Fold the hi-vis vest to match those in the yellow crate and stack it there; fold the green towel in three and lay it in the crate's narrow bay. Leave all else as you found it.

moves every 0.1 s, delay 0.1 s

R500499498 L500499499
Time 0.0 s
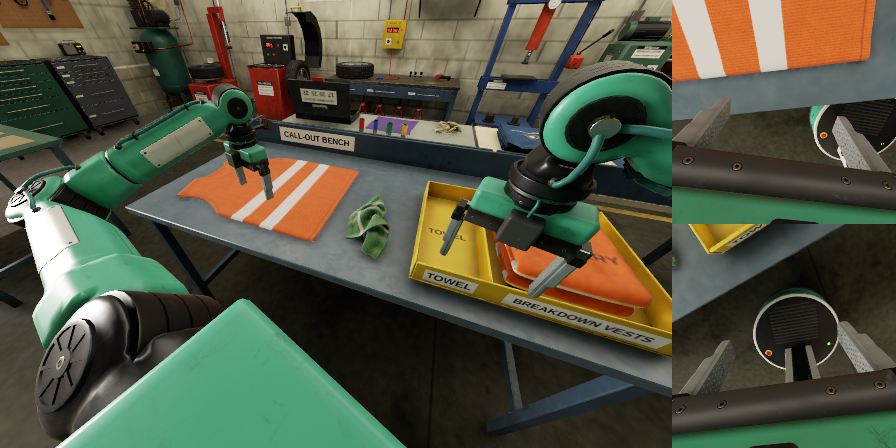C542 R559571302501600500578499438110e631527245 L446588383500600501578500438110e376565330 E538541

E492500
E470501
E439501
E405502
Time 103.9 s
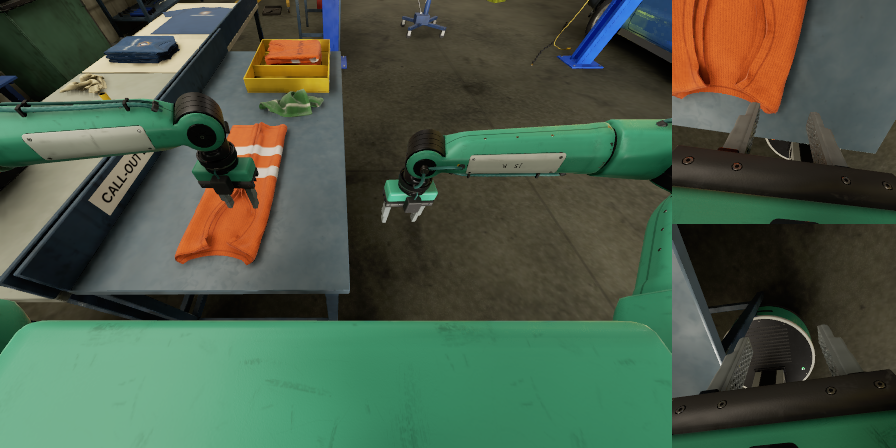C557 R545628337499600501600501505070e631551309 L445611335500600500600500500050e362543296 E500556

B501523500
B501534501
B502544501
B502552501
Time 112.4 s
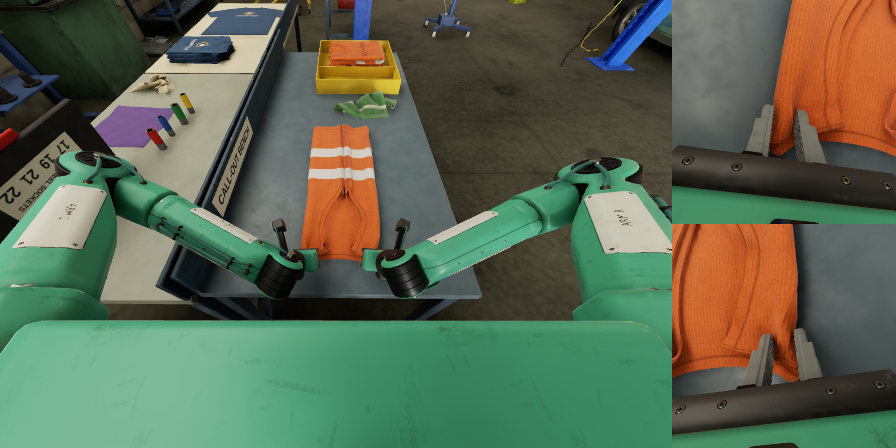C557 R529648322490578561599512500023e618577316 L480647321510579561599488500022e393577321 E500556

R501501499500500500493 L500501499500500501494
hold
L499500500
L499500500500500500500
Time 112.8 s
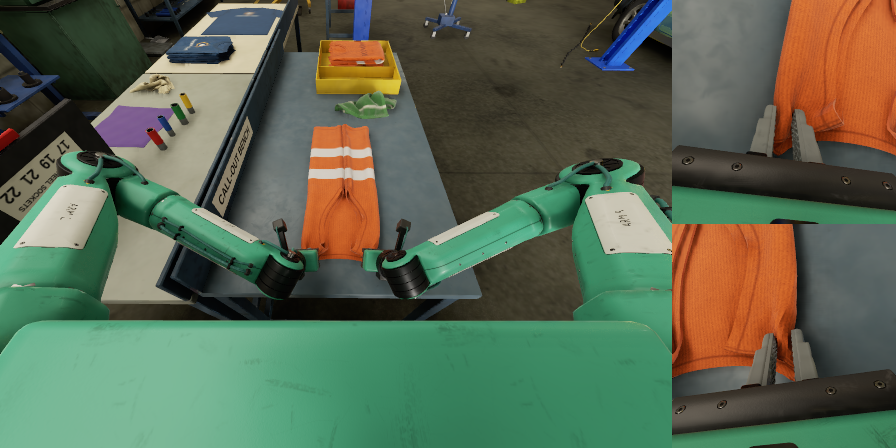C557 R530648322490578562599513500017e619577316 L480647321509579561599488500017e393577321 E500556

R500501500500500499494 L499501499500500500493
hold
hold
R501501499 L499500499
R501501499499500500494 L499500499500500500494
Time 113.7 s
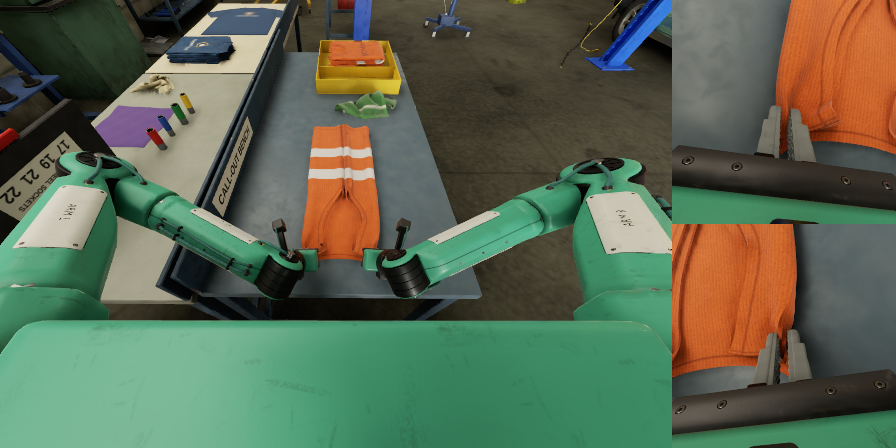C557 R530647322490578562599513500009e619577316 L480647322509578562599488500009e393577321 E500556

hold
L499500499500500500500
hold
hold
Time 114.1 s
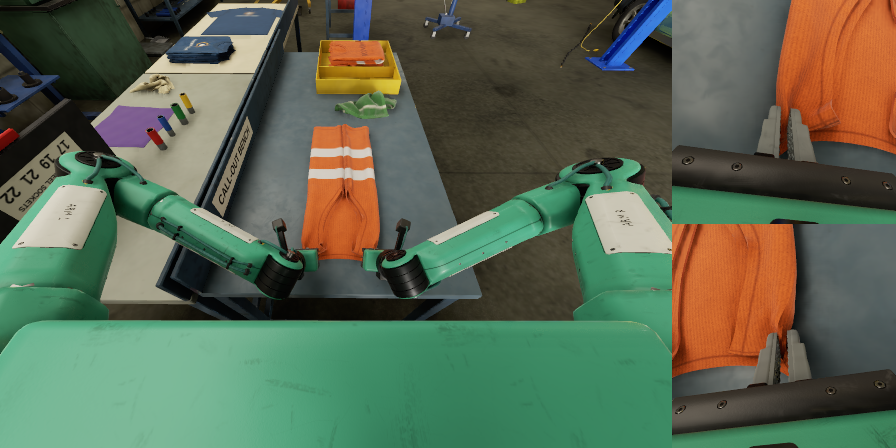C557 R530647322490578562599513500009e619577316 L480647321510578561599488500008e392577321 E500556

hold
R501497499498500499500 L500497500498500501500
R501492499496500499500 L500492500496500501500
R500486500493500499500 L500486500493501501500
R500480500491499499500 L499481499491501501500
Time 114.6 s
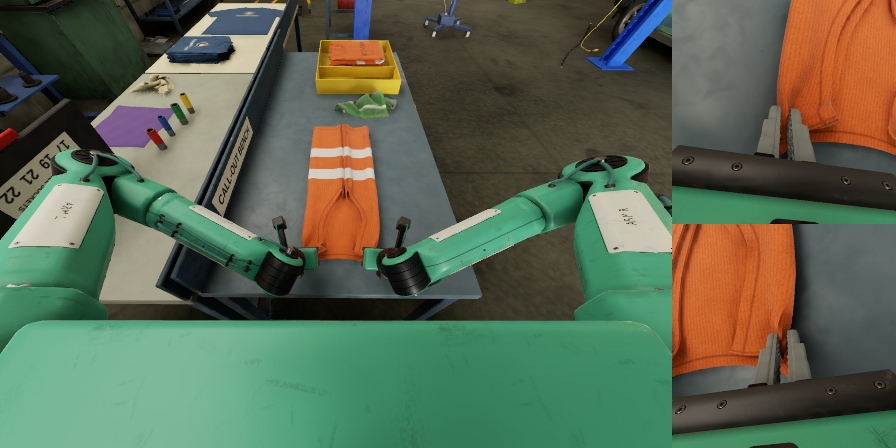C557 R530646322490580559599512500009e619575316 L480646322509580559599489500008e392576321 E500556

R500476499490499498500 L499477499490501501500e493473500
R500475498489499498500 L500476499489501501500e494471500
R500475497488499498500 L500475499488501502500
R500475497488499498500 L500476498488500502500
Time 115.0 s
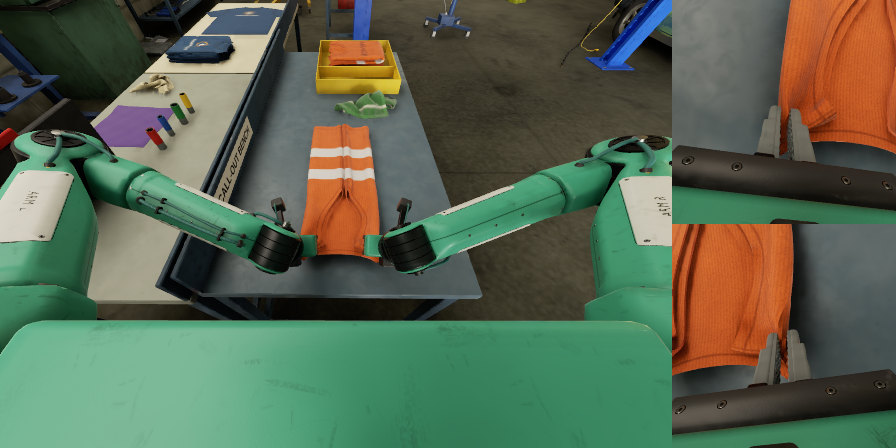C557 R530637322492588547600510500008e621565316 L480637322509588547600490500008e389565321 E500556

R500475496488499498500 L500476497488500502500
R500476496488500498500 L500476496488501502500
R501476495488500498500 L500475495488501501500
R500476495488499498500 L500475495488501501500e498478497
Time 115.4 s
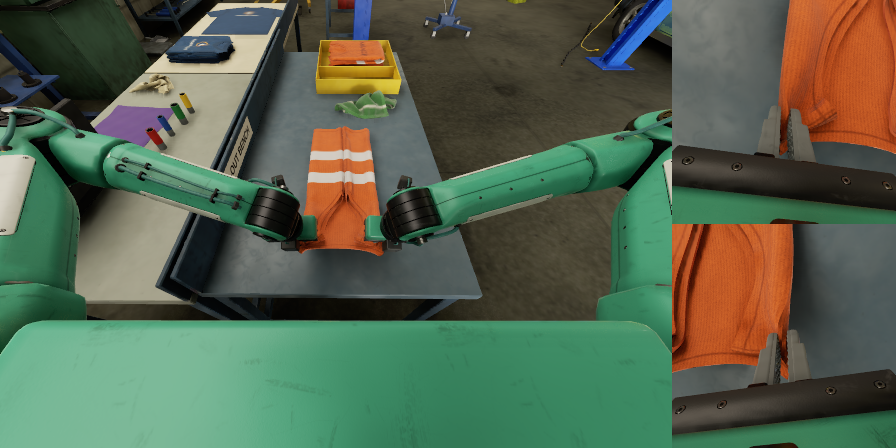C557 R530627321493595531600507499008e623554316 L480627321507595531600493500008e387556320 E500556

R500475495489499499500 L500475496489501502500
R500474495489499499500e501482497 L501474496489501502500
R501474495489499498500e500482498 L501474495489500502500
R500473496490499498500e498485499 L500473495490500501500
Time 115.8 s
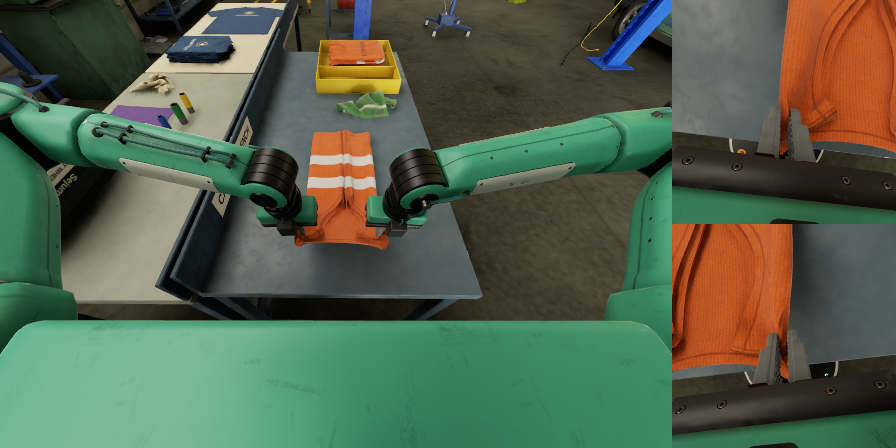C557 R530616319495599515600506499008e624547314 L480616319505599515600495500008e386547319 E500556

R500473495490500499500e500488498 L500473496490500501500
R500473494490500499500e501489498 L500473495490500501500
R500473495491500499500e498489499 L500472495491500501500
R500472495491499499500 L500472495491501501500
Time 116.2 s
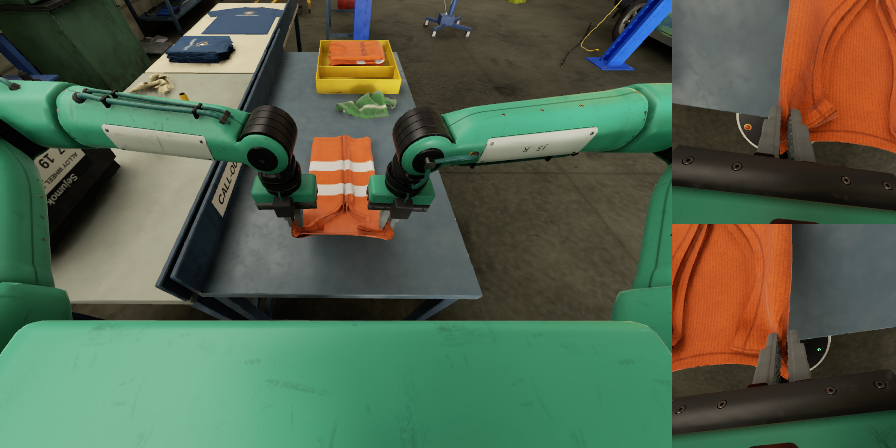C557 R530605318496600500600504499008e624541313 L480605318504600500600496501008e386542318 E500556

R500472495491499499500 L500472495491501501500
R500472495490500499500 L500472495490500501500
R500472495490500499500 L500472495490500501500
R501471494491500498500 L500472494491500501500
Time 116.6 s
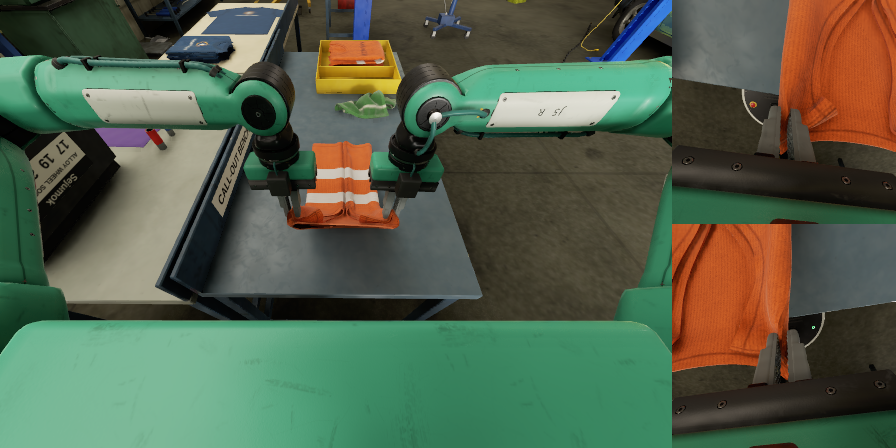C557 R530594316497599487600503499008e623537313 L480593316503599487600497500008e386538317 E500556

R501471494491499498500e495490501 L500471494491500502500
R500471494491499499500e495488500 L500470494491501502500
R500471494491500499500 L500470494491501501500
R500470494491500499500 L500470494491500501500
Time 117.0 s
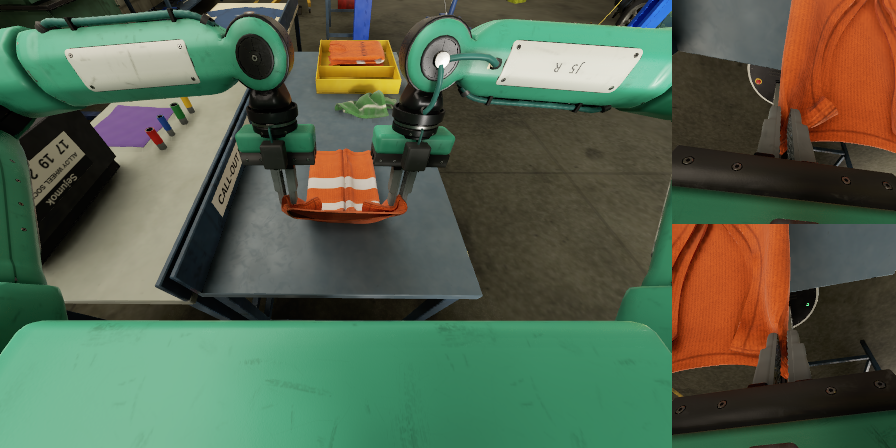C557 R530582314498596473600501499008e622532312 L480581314501596473600499500008e388534317 E500556

R500472494491500499500 L500473494491500501500e505489500
R500475495492499499500 L500475494492500501500e506492501
R501480496494499499500 L500480495494500501500e505494501
R500485497496500499500 L500486496496500501500
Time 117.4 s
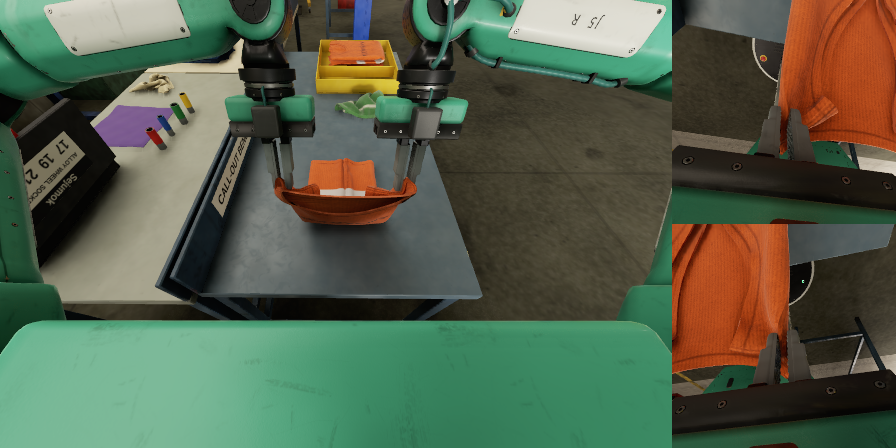C557 R530570312499592461600500499008e620529313 L480570312501592461600500500008e390530317 E500556

R500492497497500499500 L500492498
L500497499499501500500
hold
hold
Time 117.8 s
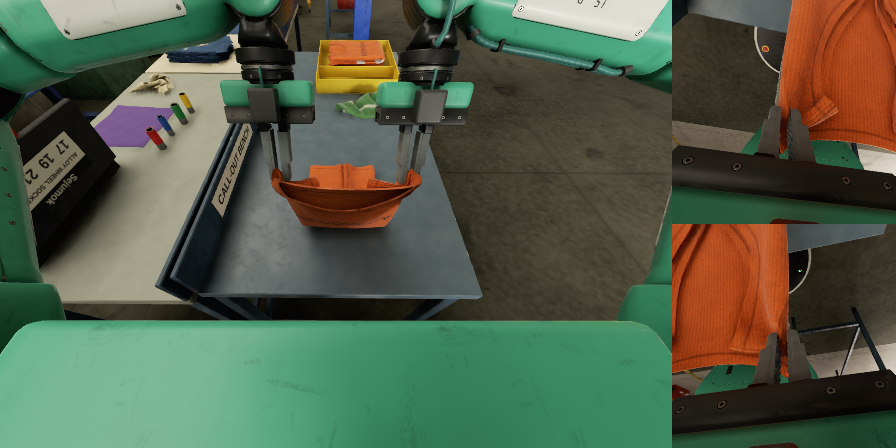C557 R530566312500590457600500499008e619528313 L480566312500591458600500500008e390529317 E500556

L499499498500500501500
hold
hold
hold
hold
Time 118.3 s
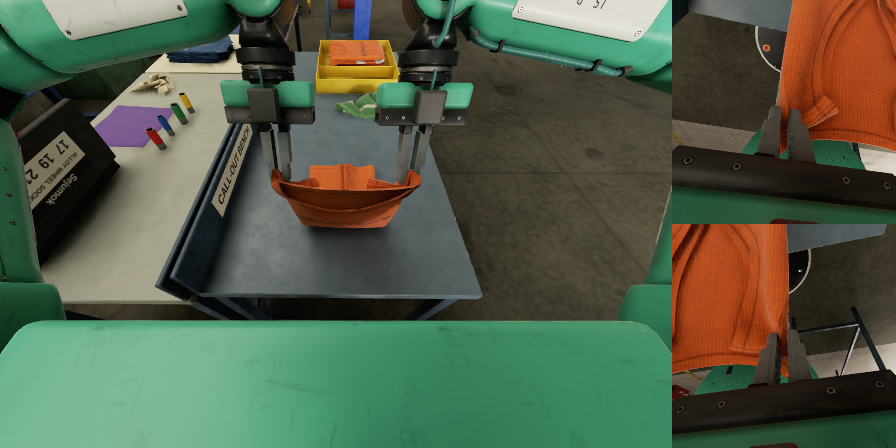C557 R530566312500590457600500499008e619528313 L480566312500591458600500500008e391529317 E500556

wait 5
R500497496 L500497496
R501494494 L500494494
R501491490 L500491490499500500500
R501489487499500500500 L500489488
R501487485498499500500 L500487486498500500500
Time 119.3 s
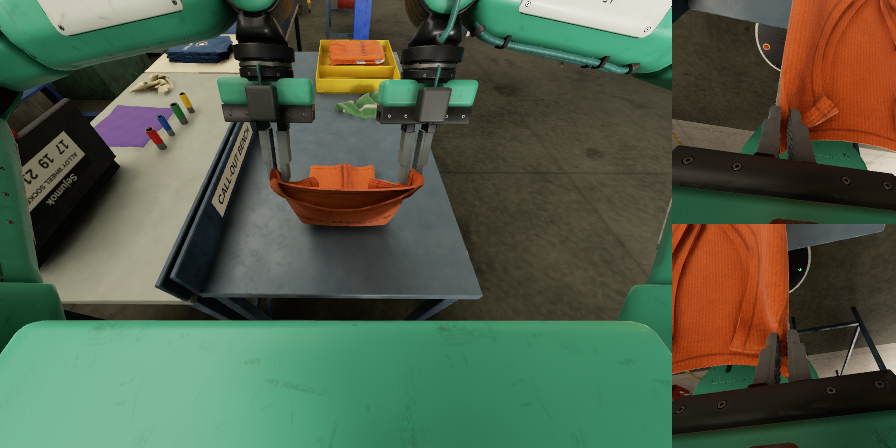C557 R530565310500590457600500499008e620527312 L480564310500590457600500500008e390528317 E500556

R502485485e501492496 L500486485
R502485485498500499500e502490495 L501486484498500501500
R502485484 L501485483
R501486485498500500500 L500486485498500501500
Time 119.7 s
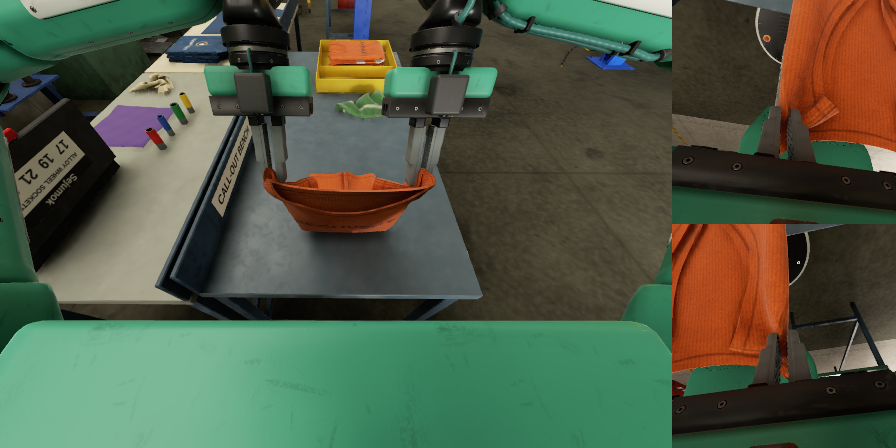C557 R531559304500589455600500500008e621524310 L480559304500589455600500500008e391525316 E500556

R501488487 L500488487
R501490490 L500491490499500500500
R501493492 L500493492499500500500
R500496495
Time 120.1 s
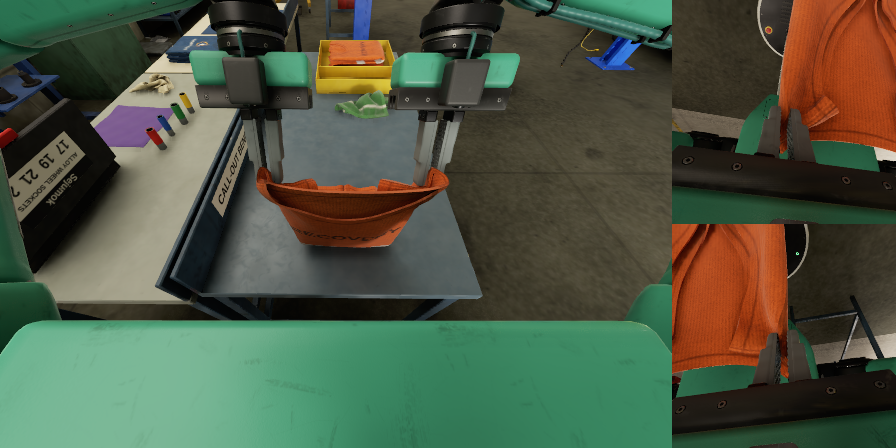C557 R531554299500589454600500499008e621521309 L481554299499589454600501500008e391522315 E500556

R500498497
hold
hold
hold
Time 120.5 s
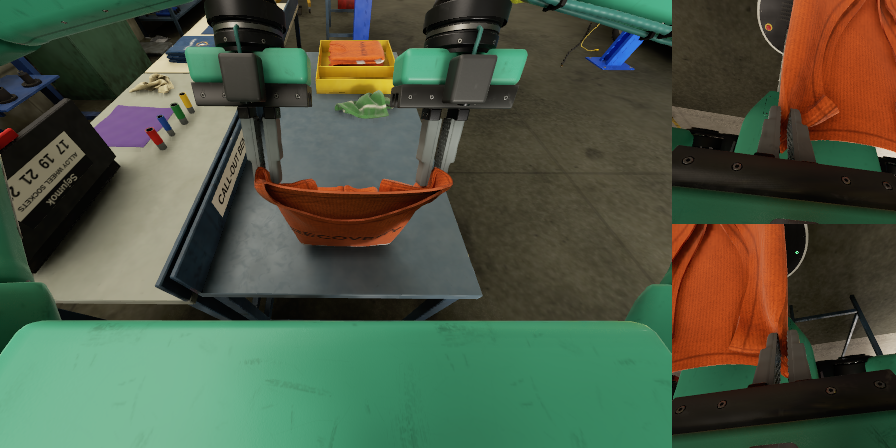C557 R531553298500589454600500499008e621521309 L481553298500588453600501500008e391522315 E500556

hold
hold
R500503502499499499500 L500502501
R500507505 L500506505499500500500
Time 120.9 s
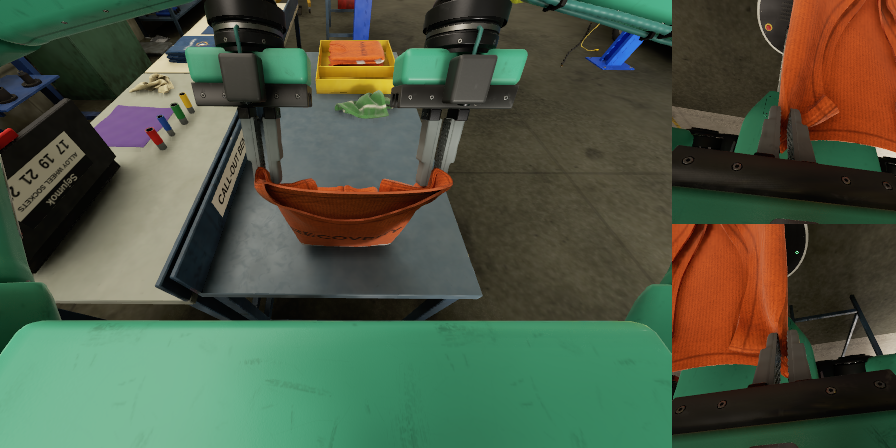C557 R531553298500589454600500499008e621521309 L481553298500588453600501500008e391522315 E500556

R500511509498500500500 L499512509
R500514512498500500500 L499515512498500500500
R500518514497500500500e499512506 L500517514498500500500
R500520515497500500500 L500519515497501500500
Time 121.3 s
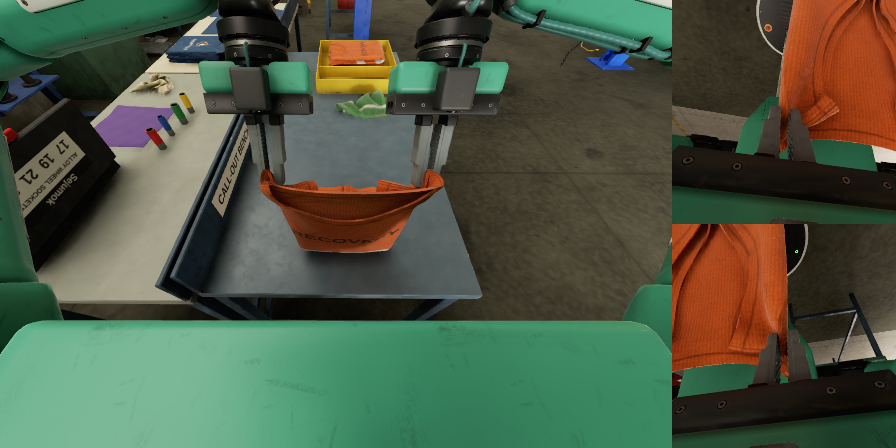C557 R531558302500587451600500500008e621525311 L481558302500587451600500500008e391526316 E500556

R500521516497500500500 L500521516
R500520516498499499500 L500521516498500500500
R500520516498500499500 L500520516497500500500
R500520516497500500500 L499520516497500500500
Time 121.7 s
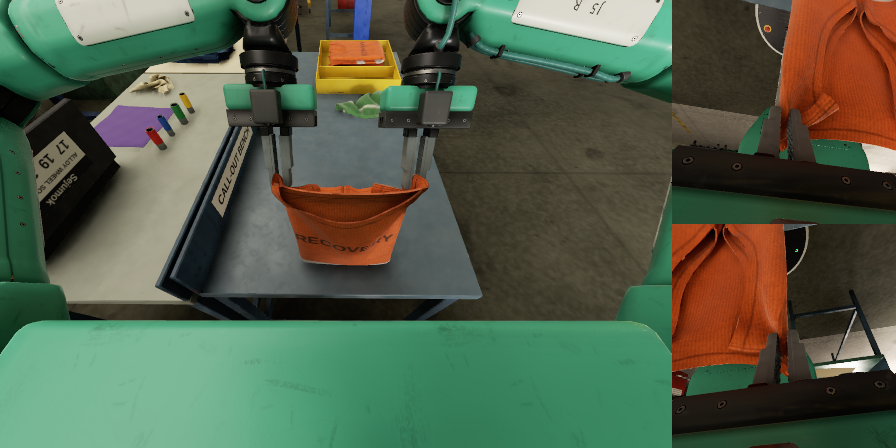C557 R531567309500585447600500500008e620531313 L481567309500585448600500500008e391533319 E500556

R500520516497500500500e496513506 L499520516498500501500e504512505
R500520516497499500500e495511506 L500520516498500501500e504511505
R500520516498500500500 L500520516498500500500e504513505
R500520516498500500500 L500519517498500500500e506515506
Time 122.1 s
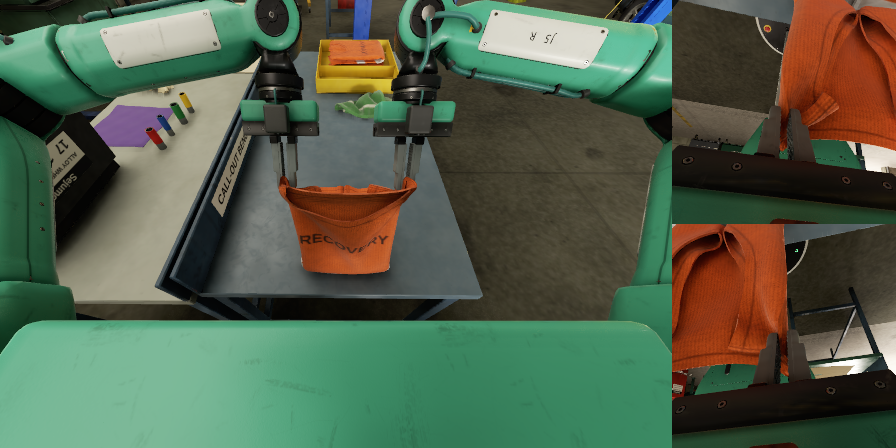C557 R532575316500582443600500500008e618536316 L481575316500583444600500500008e393538321 E500556

R500520517498500499500 L500520517497501500500e507514506
R500520517498500499500 L500520517497501500500
R500519517498500500500 L500519517498500500500
R500519517498499500500 L500519517498500501500
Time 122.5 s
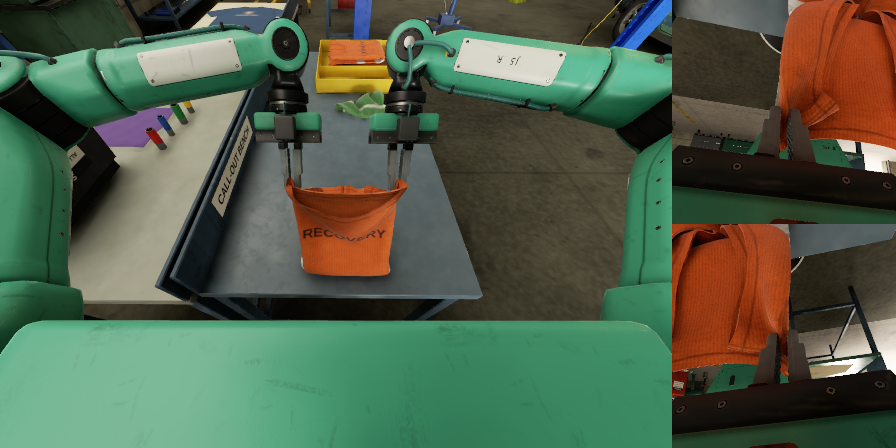C557 R532584324500580440600499500008e616541318 L481584324500580441600500499008e395544323 E500556

R500519517497500500500 L500520517498500501500
R500520517498500500500 L499519517498500500500
R500520516498500500500 L499519517498500500500
R500519516498500499500 L500519516498500500500
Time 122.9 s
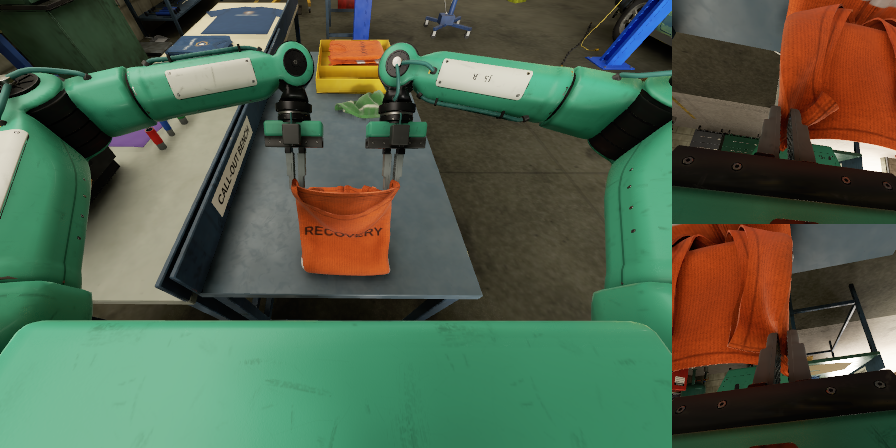C557 R532593331500578437600500500008e613547321 L481593332500578438600500500008e398549325 E500556

R501519516498500499500e488510507 L500519516498500500500
R500519517498499500500e487509507 L500519517498500500500
R500520517498499500500e488511506 L500520516497500501500
R500520516498500500500e487514507 L500520516
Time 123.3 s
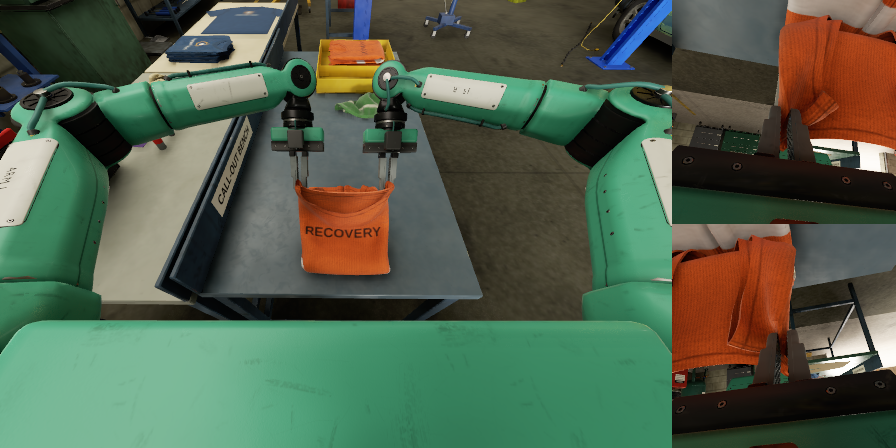C557 R532601339500576435600500500008e609552324 L481601339500576435600500500008e402555327 E500556

R500520516498500500500e486512507 L500520516498500500500
R500520516498500500500e484506507 L500519516
R500521515e483500508 L500520516499500500500e517505506
R500519516499500500500e483503507 L500519516499501500500e519499506
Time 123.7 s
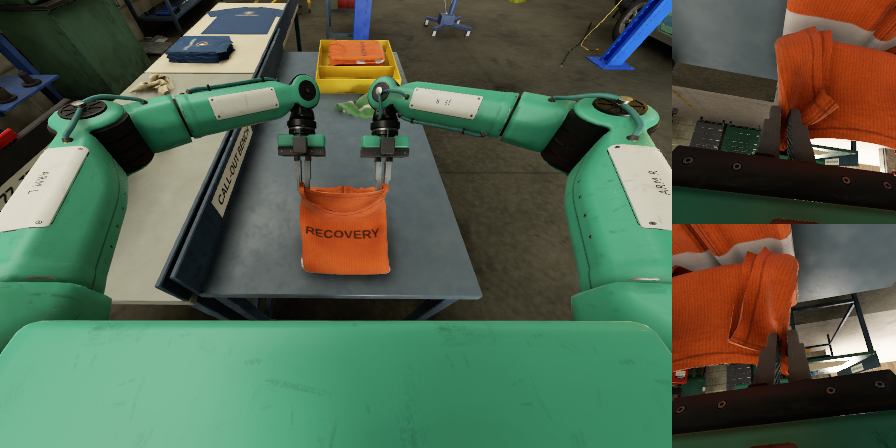C557 R532611346500573432600500500008e603556326 L481610347500574432600500500008e407560329 E500556

R500520516499500500500e482511507 L500520515499501500500e520503506
R501520515499500500500e482514506 L500520515499500500500e518509505
R500519514499499499500 L500519515499500501500
R500517513499500499500 L500516513499500501500
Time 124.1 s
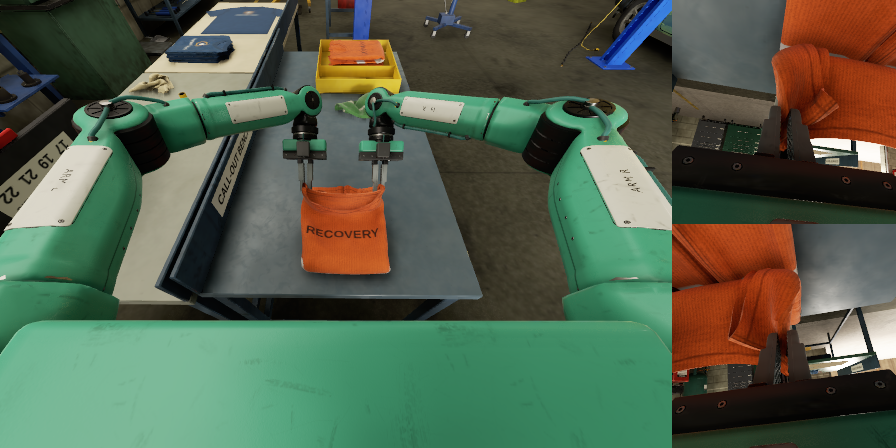C557 R532619353500572430600500500008e597559328 L481619354500572431600500500008e413561331 E500556

R500513509499500500500 L500512509499500500500
R501509505 L500509505
R500504502 L500504502
hold
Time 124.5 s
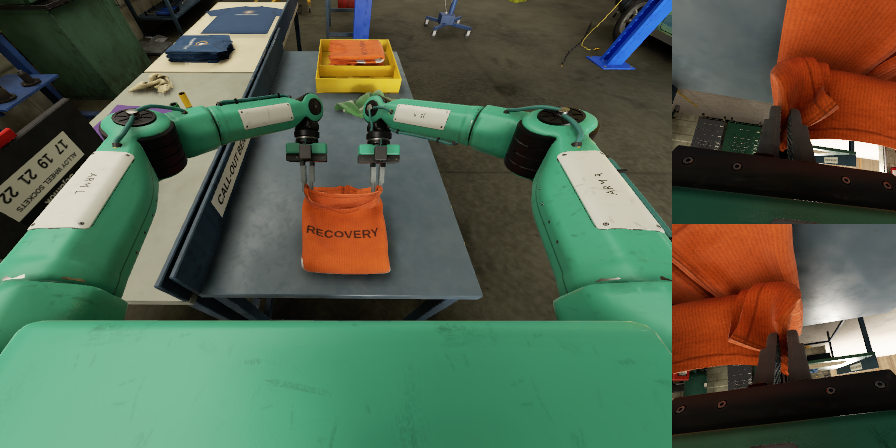C557 R532625358500570429600500500008e592563329 L482625358500571429600500500008e419565331 E500556

hold
hold
hold
hold
L499499499
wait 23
R500501500 L500501500
R500503502499500500500 L500503501499500500500
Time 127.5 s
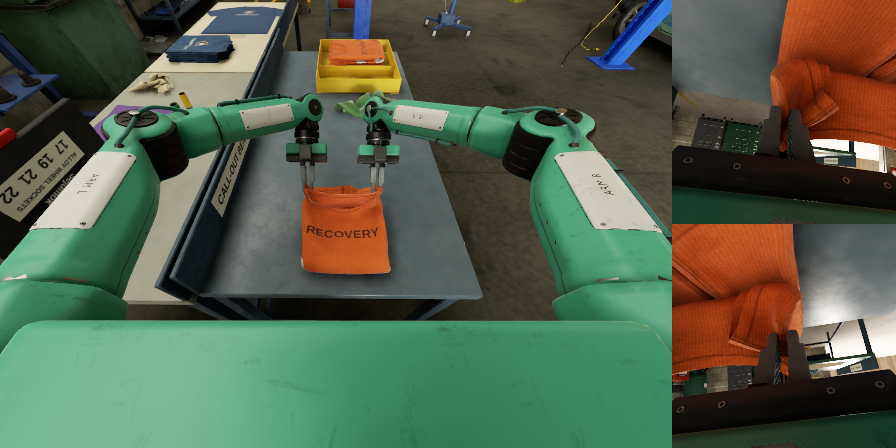C557 R532626358500571429600500500008e592563330 L481625359500571430600500500008e419565332 E500556

R500506503 L500506503498500500500
R500507504498500500500 L500508504
R500508505 L499509505498501501500
R500510506498499500500 L499510505
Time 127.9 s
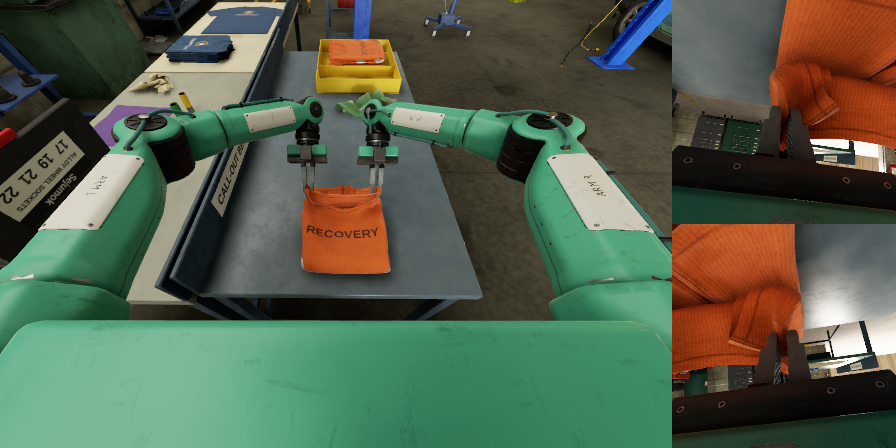C557 R532628360500569428600500500008e590565330 L482628360500570428600500500008e421567332 E500556

R501511506 L500510505498500500500
R501510506498500499500 L500510506498500500500
R500509505 L500510505498500500500
R500508504498500500500 L500508504
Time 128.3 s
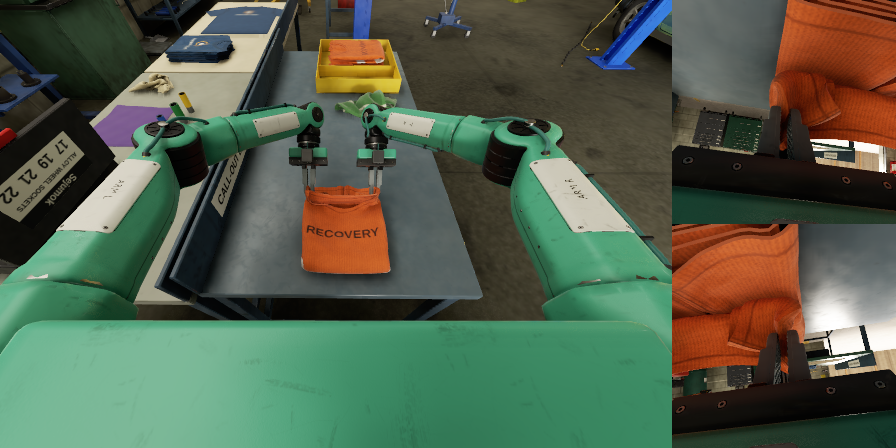C557 R532633363500567426600500500008e585569331 L482633363500567426600500500008e427571332 E500556

R500506503 L499506502499500500500
R500504502 L499504502
R500502500
L500500499
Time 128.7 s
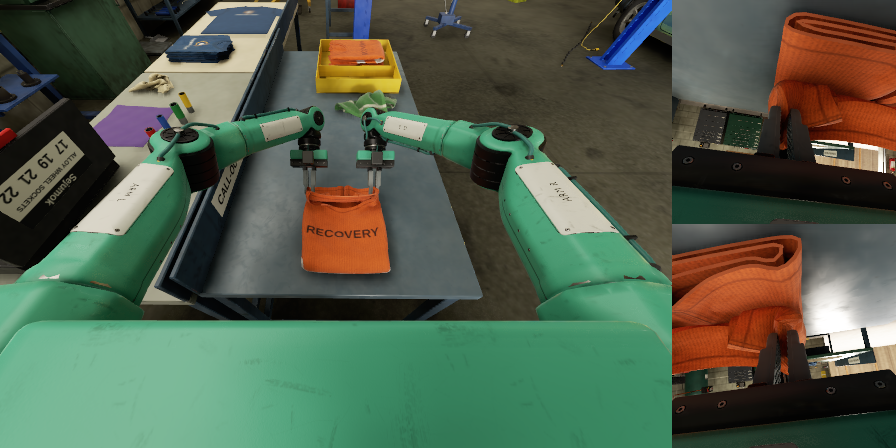C557 R532636365500566425600500500008e581572331 L481636365500566425600500500008e431573332 E500556

hold
hold
hold
R500499499500500500522 L500499499500500500522
hold
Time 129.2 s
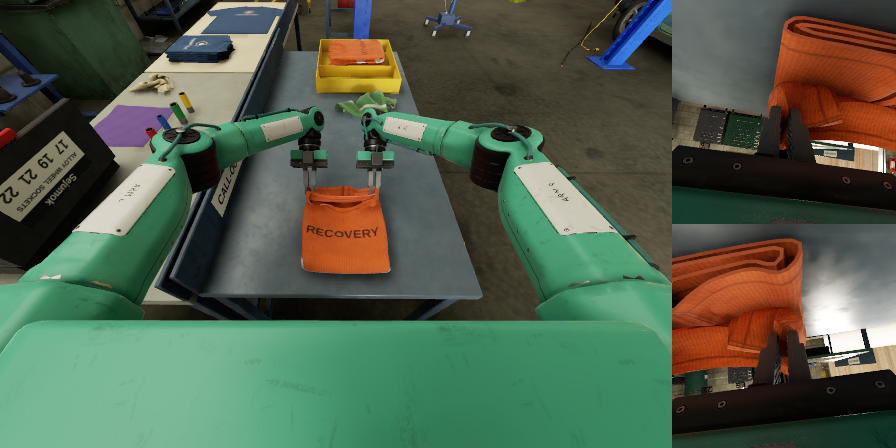C557 R532636365500566425600500500008e580572331 L481636365500566425600500500008e431574332 E500556

hold
hold
hold
R500499499501500500500 L500499498501500500500
R500499499503500500500 L500499499502500500500
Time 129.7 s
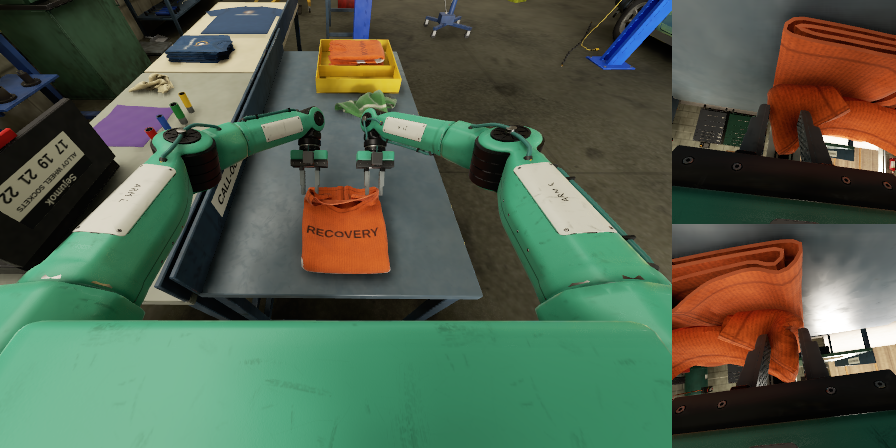C557 R532636365500566425600500500030e580572331 L481636365500566425600500500030e431574332 E500556

R500499501505500500500 L500498501504500500500
R500498502506500500500 L500498503506500500500
R499498505507500500500 L499498505508500500500e498491502
R500498508508500500500 L499498508508500500500
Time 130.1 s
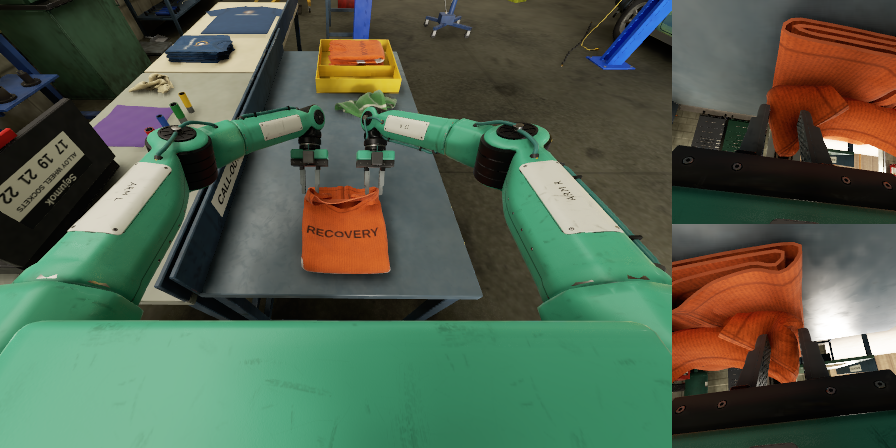C557 R532636366500570429600500500030e583570331 L482636366500570428600500500030e430572332 E500556

R500498510508500500500 L500497510508500500500
R500497510508500500500 L500498510508500500500
R500496510509500500500 L500497509509500500500
R500496509509500500500 L500496509509500500500
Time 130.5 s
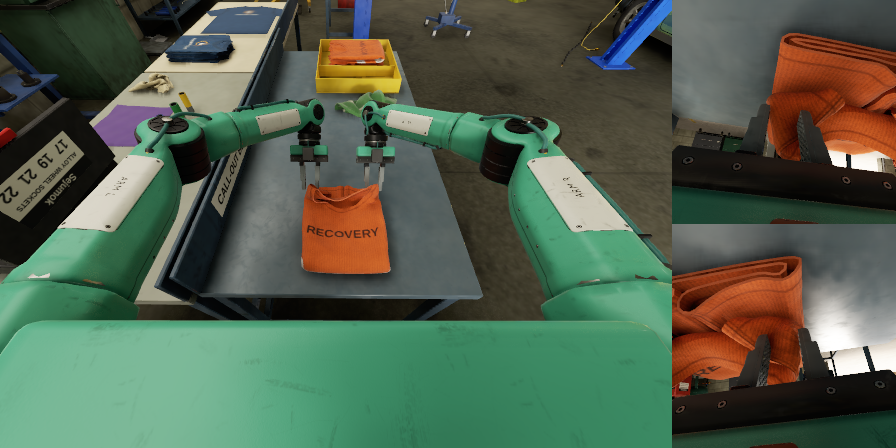C557 R532635370500578437600500500030e584567331 L482635371500578437600500500030e428568333 E500556

R500496508508500500500e499490501 L500495509508500500500
R500495508508500500500e500492501 L499496508508500500500
R500494508509500500500e503492500 L499495508508500500500
R499494507508500500500 L499494508509500500500
